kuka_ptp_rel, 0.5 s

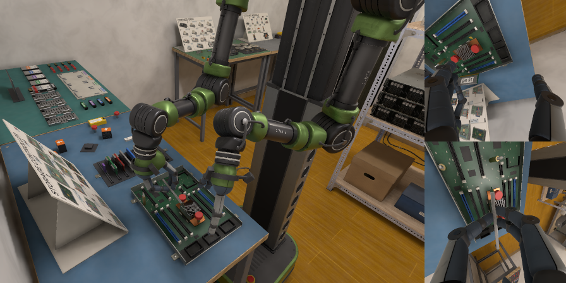R joints -16 11 91 -1 -87 -152, 488 -63 131, -42 19 -89, -89 13 44, 0, tips 0 -10 145, 12 8 147, -12 8 146. L joints -24 -4 114 -33 -88 -103, 477 97 172, 16 -19 -97, 60 80 -6, 126, tips 0 76 145, 12 -74 146, -12 -74 146. Torso joints 786. Base. Camera 829 411 702, -61 -55 -57, -71 71 7

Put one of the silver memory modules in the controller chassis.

R: PTP_REL {A1 -4.43, A2 -8.14, A3 3.84, A4 -6.74, A5 17.87, A6 2.84}
R: GRIP(0.0)
L: PTP_REL {A1 5.86, A2 3.96, A3 -6.10, A4 3.77, A5 -8.51, A6 11.07}
